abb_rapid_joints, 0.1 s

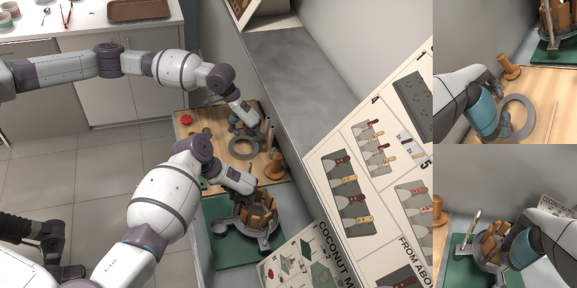R joints 122 43 -96 102 48 -86 94, 839 -204 148, 11 -3 -99, 85 -51 11, 0, tips 21 44 153, 24 69 155, 9 56 79. L joints 102 31 -69 71 75 -59 -4, 939 99 77, 0 0 -100, -76 64 0, 20, tips 24 -30 134, 25 -87 135, 9 -54 93. Torso joints 420. Base. Camera 633 -705 1027, 16 63 -76, 98 -22 2
T_ROB_R: MoveAbsJ [121.6,43.4,-95.7,102.5,48.0,-85.9,93.7], vmax, fine, tool0;
T_ROB_R: g_MoveTo 0.0;
T_ROB_R: Set_thumb [21.0,44.5,152.9];
T_ROB_R: Set_index [24.4,69.4,155.0];
T_ROB_R: Set_middle [8.7,55.6,78.8];
T_ROB_L: MoveAbsJ [102.2,30.5,-69.5,70.6,75.3,-59.4,-4.0], vmax, fine, tool0;
T_ROB_L: g_MoveTo 20.1;
T_ROB_L: Set_thumb [23.9,-30.0,133.5];
T_ROB_L: Set_index [25.3,-86.6,135.2];
T_ROB_L: Set_middle [8.5,-54.3,93.0];
Set_torso [419.6];
Set_base [0.0,0.0,0.0];

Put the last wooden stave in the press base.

T_ROB_R: Set_thumb [22.2,54.0,150.2];
T_ROB_R: Set_index [26.1,59.3,151.5];
T_ROB_R: Set_middle [8.7,55.6,78.7];
T_ROB_L: g_MoveTo 39.1;
T_ROB_L: Set_thumb [23.9,-16.0,145.5];
T_ROB_L: Set_index [24.3,-106.6,141.2];
T_ROB_L: Set_middle [7.5,-60.3,107.0];
Set_base [0.1,0.0,0.0];
